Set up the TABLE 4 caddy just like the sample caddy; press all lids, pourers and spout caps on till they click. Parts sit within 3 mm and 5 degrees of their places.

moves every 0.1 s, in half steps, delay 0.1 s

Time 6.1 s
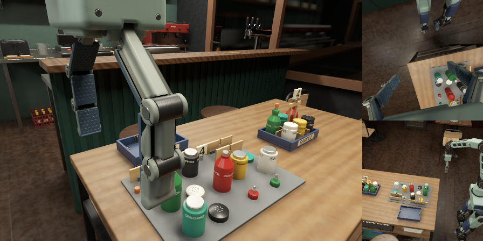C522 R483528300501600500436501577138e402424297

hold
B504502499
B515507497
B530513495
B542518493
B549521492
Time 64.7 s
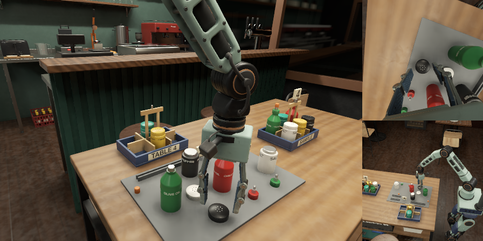C522 R524588354501600500406501535063e466454335

R500528500
R500524500
R500514500
hold
hold
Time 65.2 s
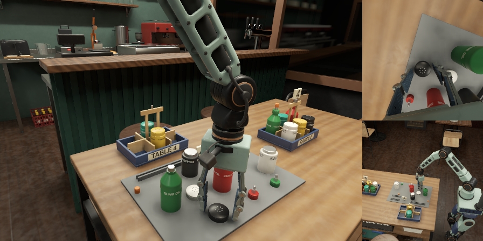C522 R524594354501600500406501535063e468458335

R500500500500500500473
hold
hold
hold
hold
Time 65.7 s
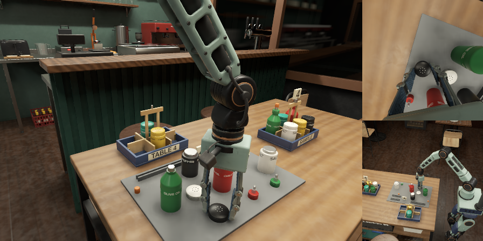C522 R524593354501600500406501535048e468458335

hold
hold
hold
R497484505500502500500
R496464512500504500500
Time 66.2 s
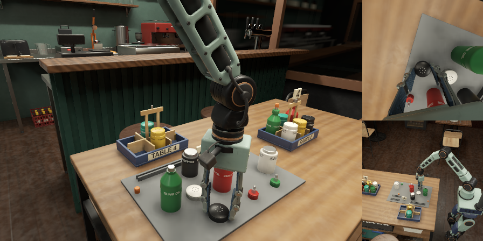C522 R524593354501600500406501535048e468458335

R490442527500510500500
R484430539500514500500
R481424551500518500500
R479426558501520502500
R478436562499522503500
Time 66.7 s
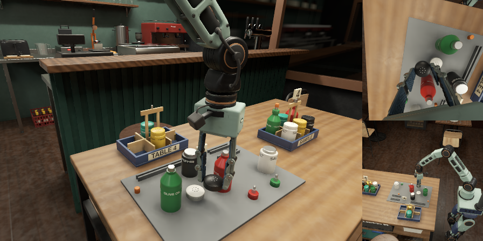C522 R520576364501600500411501546048e459449339

R476448567501524502500
R471472577500526500500
R467492585500530500500
R468510589500532500500
R472522579500528500500
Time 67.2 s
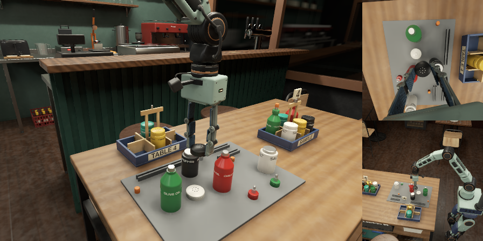C522 R512567385501600500426501567048e451444348

R479526558500520500500
R487522538502514499500
R493512517
hold
hold
